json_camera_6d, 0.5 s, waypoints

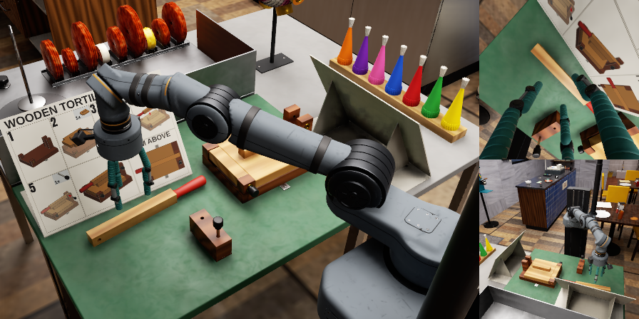R -265 78 1247, -1 76 65, -64 -51 58, 74. Base. Camera 993, 2 -76 -65
{"arm": {"position": [-0.265, 0.078, 1.247], "rotation": [-0.770, 0.407, -0.490, -0.637, -0.506, 0.581], "gripper": 0.074}, "base": [0.000, 0.000, 0.000]}

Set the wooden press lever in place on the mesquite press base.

{"arm": {"position": [-0.271, 0.147, 1.309], "rotation": [-0.771, 0.407, -0.490, -0.637, -0.507, 0.581], "gripper": 0.073}, "base": [0.000, 0.000, 0.000]}
